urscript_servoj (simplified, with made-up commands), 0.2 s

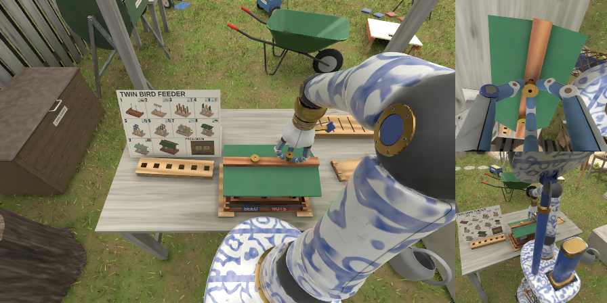R joints 40 4 33 124 -3 52 -165, 393 -48 1051, 1 0 -100, -94 35 -1, 21, tips 0 -20 147, 16 8 146, -16 9 146. Torso joints 578. Base. Head 0 54. Camera 13 151 1593, 59 0 -81, 0 -100 0
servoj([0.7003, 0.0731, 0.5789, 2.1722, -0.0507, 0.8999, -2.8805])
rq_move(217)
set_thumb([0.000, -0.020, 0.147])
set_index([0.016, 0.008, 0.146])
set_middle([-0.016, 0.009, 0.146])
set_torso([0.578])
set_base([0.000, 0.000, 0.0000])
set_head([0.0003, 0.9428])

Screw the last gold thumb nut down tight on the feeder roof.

servoj([0.6974, 0.0823, 0.5778, 2.1854, -0.0584, 0.8787, -2.8741])
rq_move(245)
set_thumb([0.000, -0.007, 0.141])
set_index([0.004, -0.001, 0.139])
set_middle([-0.005, 0.001, 0.141])
set_head([0.0017, 0.9432])
